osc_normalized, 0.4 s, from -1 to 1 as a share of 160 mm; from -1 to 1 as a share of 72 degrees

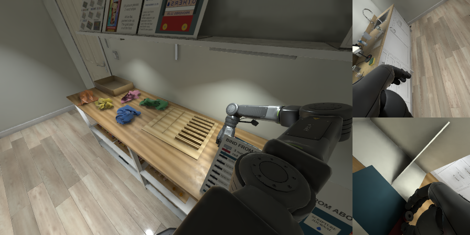R 163 -537 66, 0 0 -100, -30 96 0, 25, tips 14 27 124, 24 67 125, 7 67 125, -10 40 65, -21 39 58. L 276 381 343, 0 0 -100, -87 -50 0, 96, tips 15 12 123, 21 -106 124, 4 -106 125, -13 -107 122, -28 -104 102. Base. Head -43 39. Camera 52 -60 618, 57 -53 -62, -68 -73 0

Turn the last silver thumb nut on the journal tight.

[0.004, 0.004, 0.002, 0.001, 0.001, 0.413, 0.71, 0.007, 0.027, 0.000, 0.000, -0.044, 0.000, 0.000, -0.024, 0.001, -0.001, -0.001, 0.007, 0.000, 0.000, 0.000, 0.000, 0.000, 0.000, 0.000, 0.000, 0.000, -1.00, 0.000, 0.000, 0.000, 0.000, 0.000, 0.000, 0.000, 0.000, 0.000, 0.000, 0.000, 0.000, 0.000, 0.000, 0.000, 0.000, 0.000, 0.000, 0.000, 0.000]
